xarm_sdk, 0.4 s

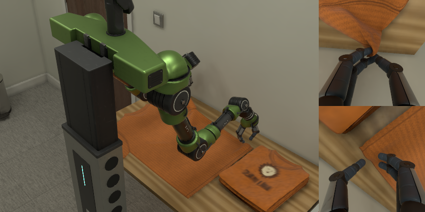R 646 -217 836, 1 0 -100, -87 50 0, 28, tips 0 -23 145, 12 22 147, -12 22 147. L 716 284 887, 21 0 -98, -1 100 0, 0, tips 0 3 146, 12 -7 147, -12 1 146. Base. Camera -701 -1036 2109, 55 60 -58, 74 -67 0
right.set_servo_cartesian([645.7, -216.9, 836.1, -179.8, 0.4, -119.9])
right.set_gripper_position(189)
right.move_thumb(0.0, -23.1, 145.5)
right.move_index(11.5, 22.0, 146.8)
right.move_middle(-11.5, 22.2, 146.7)
left.set_servo_cartesian([715.7, 284.3, 887.2, -180.0, 12.2, -179.4])
left.set_gripper_position(0)
left.move_thumb(0.0, 2.9, 145.8)
left.move_index(11.5, -7.2, 147.2)
left.move_middle(-11.5, 1.1, 145.9)
base.move(0.0, 0.0, 0.0)

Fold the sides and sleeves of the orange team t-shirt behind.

right.set_servo_cartesian([642.2, -219.1, 836.2, -179.9, 0.2, -107.6])
right.set_gripper_position(188)
right.move_thumb(0.0, -23.8, 145.6)
right.move_index(11.5, 21.9, 146.8)
right.move_middle(-11.5, 22.2, 146.9)
left.set_servo_cartesian([715.7, 284.5, 887.1, -180.0, 12.2, -179.4])
left.move_thumb(0.0, -25.6, 126.7)
left.move_index(11.5, 17.3, 134.1)
left.move_middle(-11.5, 20.9, 134.0)
base.move(0.1, 0.0, 0.0)
